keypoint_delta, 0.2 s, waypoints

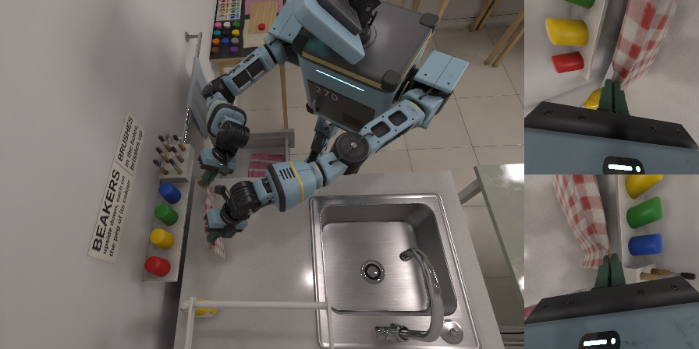R -284 856 411, -59 70 -39, -73 -68 -12, 3. L -248 857 225, -60 74 -29, 74 66 14, 2. Base. Camera 1975, -10 89 45, 99 11 0

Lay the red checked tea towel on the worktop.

R501501500503503501497497500 L501501500503503500497497499 B500500500
